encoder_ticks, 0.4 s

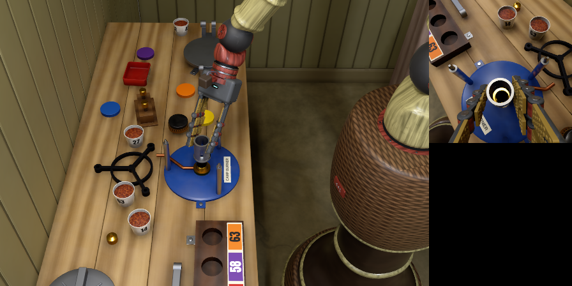R joints 29 6 42 101 61 36 57, 553 -122 114, 40 37 -84, 67 -74 -1, 39. Torso joints 267. Camera 749 710 1030, -18 -66 -73, -97 26 0
2374,2112,2527,3197,2742,2458,2696,39,267

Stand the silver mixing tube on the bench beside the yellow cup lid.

2400,2037,2433,3264,2634,2503,2860,31,267
